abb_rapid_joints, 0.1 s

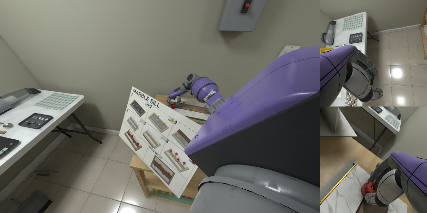R joints 40 55 8 51 80 -76 -71, 440 -566 47, 0 -1 -100, 85 53 -1, 20, tips 15 29 124, 24 64 125, 7 63 126, -10 41 66. L joints 137 20 -60 21 68 -116 -28, 559 292 503, -37 21 -91, -79 44 42, 30, tips 15 -24 125, 23 -69 125, 6 -69 125, -10 -40 66. Torso joints 471. Base. Head -49 41. Camera 123 -63 548, 50 -56 -66, -75 -66 0
T_ROB_R: MoveAbsJ [40.1,55.0,7.9,51.4,80.4,-76.2,-71.0], vmax, fine, tool0;
T_ROB_R: g_MoveTo 19.8;
T_ROB_R: Set_thumb [14.9,28.7,124.1];
T_ROB_R: Set_index [24.1,63.6,125.5];
T_ROB_R: Set_middle [6.5,63.4,125.7];
T_ROB_R: Set_ring [-9.9,40.7,65.9];
T_ROB_L: MoveAbsJ [137.0,20.3,-60.4,21.1,67.9,-115.7,-27.7], vmax, fine, tool0;
T_ROB_L: g_MoveTo 29.8;
T_ROB_L: Set_thumb [15.2,-24.4,124.6];
T_ROB_L: Set_index [23.4,-69.1,124.9];
T_ROB_L: Set_middle [5.9,-69.2,125.2];
T_ROB_L: Set_ring [-10.1,-40.2,65.8];
Set_torso [471.4];
Set_base [0.0,0.0,0.0];
Set_head [-48.6,41.3];

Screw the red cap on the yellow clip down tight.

T_ROB_R: MoveAbsJ [24.6,53.6,16.1,69.4,71.2,-63.5,-39.2], vmax, fine, tool0;
T_ROB_R: g_MoveTo 4.1;
T_ROB_R: Set_thumb [15.0,31.4,124.0];
T_ROB_R: Set_index [23.9,60.9,125.2];
T_ROB_R: Set_middle [6.4,61.6,125.5];
T_ROB_R: Set_ring [-9.9,40.9,66.0];
T_ROB_L: MoveAbsJ [137.1,20.1,-60.4,20.8,67.9,-115.6,-27.8], vmax, fine, tool0;
T_ROB_L: g_MoveTo 29.7;
T_ROB_L: Set_thumb [15.4,-24.1,124.7];
T_ROB_L: Set_middle [5.9,-69.4,125.8];
T_ROB_L: Set_ring [-10.1,-40.2,65.9];
Set_base [-0.1,0.0,0.0];
Set_head [-48.4,41.3];
